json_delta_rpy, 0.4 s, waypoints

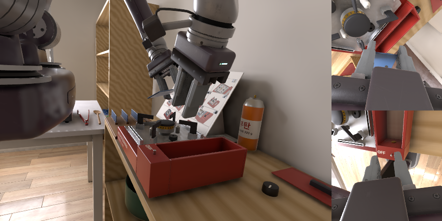R 343 -181 195, 3 41 -91, 16 -90 -40, 27. L 422 29 193, 11 -63 -77, 52 -62 58, 39. Base. Camera 158 -492 262, 41 88 -22, 91 -41 7

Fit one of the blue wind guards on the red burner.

{"right": {"position": {"x": -4.3, "y": 83.1, "z": 2.0}, "rotation": {"roll": 15.1, "pitch": -10.9, "yaw": 11.2}}, "left": {"position": {"x": 0.6, "y": -37.6, "z": 0.0}, "rotation": {"roll": -1.1, "pitch": -20.4, "yaw": -20.2}, "grip": 0.38}, "base": {"forward": 0.5, "left": 0.2, "turn_left": 0.0}}
